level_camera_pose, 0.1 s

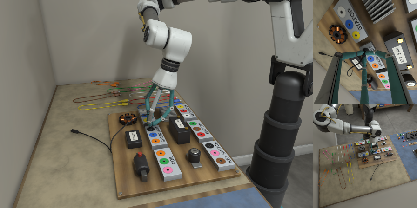R -17 429 718, -28 96 -5, 66 16 -74, 6, tips 0 -10 200, 6 4 198, -9 3 199. Base. Camera 474, 0 44 90, 100 0 0
R496607430472596495566516426006t500500500i500500500m500500500 B500500500

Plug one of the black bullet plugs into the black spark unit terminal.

R496609430472596495566516426018t499521492i480487490m526485487
